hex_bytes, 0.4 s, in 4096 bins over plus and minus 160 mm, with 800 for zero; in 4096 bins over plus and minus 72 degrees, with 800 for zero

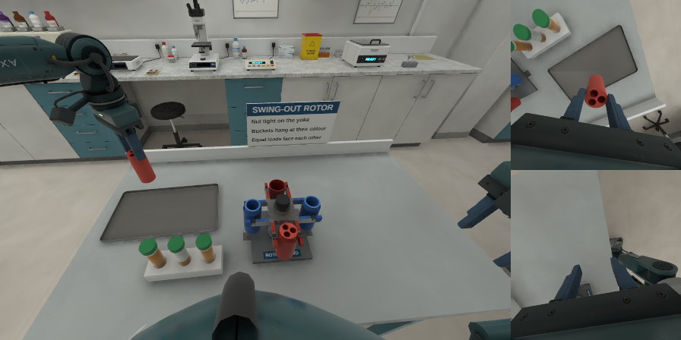R 369 288 154, 0 100 0, 8 0 -100, 53. L -298 284 383, -1 100 0, -81 -1 58, 38. Base. Camera 522, 0 67 74, 100 0 0

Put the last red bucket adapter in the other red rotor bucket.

80080080080080080083E4DF3637F18008028CBB68800800800
